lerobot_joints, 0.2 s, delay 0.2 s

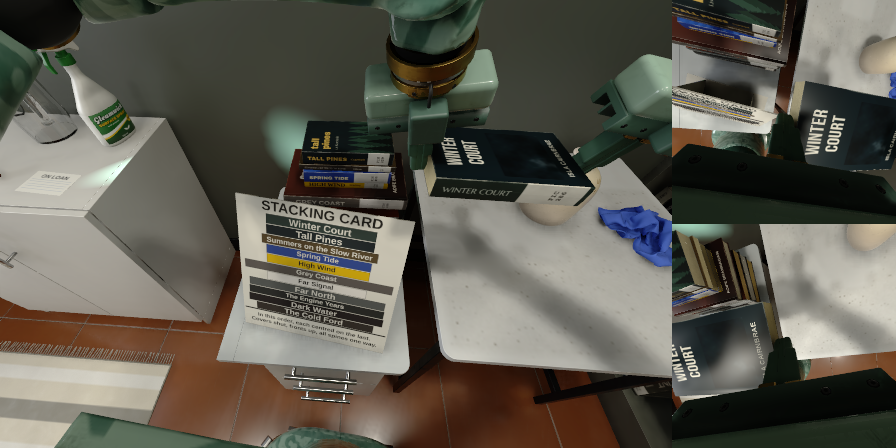R joints 130 60 -100 115 134 -97 79, 481 -242 1066, 22 20 -96, 10 -98 -18, 0. L joints 123 11 -91 99 126 -96 121, 469 -51 1066, 25 -17 -95, 3 -98 18, 0. Torso joints 261. Base. Head 9 52. Camera 173 11 1289, 61 9 -78, 15 -99 0
{"right_j1.pos": 129.5, "right_j2.pos": 60.4, "right_j3.pos": -100.4, "right_j4.pos": 115.3, "right_j5.pos": 134.2, "right_j6.pos": -96.5, "right_j7.pos": 79.4, "right_grip.pos": 0, "left_j1.pos": 122.5, "left_j2.pos": 10.7, "left_j3.pos": -90.7, "left_j4.pos": 98.5, "left_j5.pos": 126.2, "left_j6.pos": -95.9, "left_j7.pos": 120.7, "left_grip.pos": 0, "t1.pos": 260.7, "forward.pos": 0.0, "left.pos": 0.0, "turn_left.pos": 0.0, "pan.pos": 8.6, "tilt.pos": 51.6}

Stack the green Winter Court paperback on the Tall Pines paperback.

{"right_j1.pos": 125.2, "right_j2.pos": 41.4, "right_j3.pos": -98.5, "right_j4.pos": 99.2, "right_j5.pos": 132.3, "right_j6.pos": -91.7, "right_j7.pos": 79.3, "right_grip.pos": 0, "left_j1.pos": 118.8, "left_j2.pos": 21.4, "left_j3.pos": -88.9, "left_j4.pos": 93.8, "left_j5.pos": 126.5, "left_j6.pos": -97.9, "left_j7.pos": 106.6, "left_grip.pos": 0, "t1.pos": 260.7, "forward.pos": 0.1, "left.pos": 0.1, "turn_left.pos": 0.0, "pan.pos": 8.6, "tilt.pos": 51.6}
